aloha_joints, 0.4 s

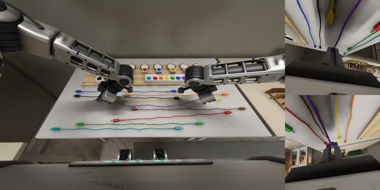R joints 89 48 -117 117 63 -107 -17, 363 -335 70, 0 -69 -72, 100 -1 1, 12. L joints 100 16 -128 107 88 -97 -1, 367 203 72, -1 69 -72, -100 -2 -1, 12. Torso joints 383. Base. Head -1 55. Camera 112 -1 465, 57 -1 -82, -1 -100 0
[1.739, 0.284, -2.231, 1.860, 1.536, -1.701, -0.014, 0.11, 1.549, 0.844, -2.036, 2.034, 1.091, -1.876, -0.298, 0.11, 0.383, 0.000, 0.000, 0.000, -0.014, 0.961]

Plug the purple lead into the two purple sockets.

[1.872, 0.298, -1.978, 1.751, 1.740, -1.733, -0.100, 0.00, 1.781, 0.979, -1.899, 1.996, 1.344, -1.840, -0.419, 0.00, 0.383, 0.000, 0.000, 0.000, -0.014, 0.960]
